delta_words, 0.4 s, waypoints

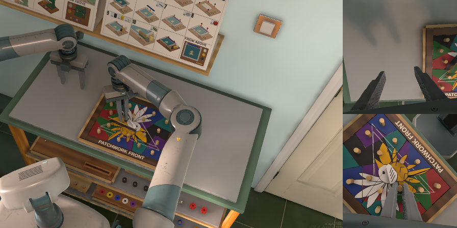R -58 1375 882, 6 98 -18, -94 -1 -33, 11. L -263 1302 981, 0 100 0, 97 0 -25, 70. Base. Camera 1451, 8 83 55, 100 -10 0

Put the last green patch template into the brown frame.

R left 3 down 19 away 5 tipaway 3 tipleft 2 close 11 L right 0 B500500500
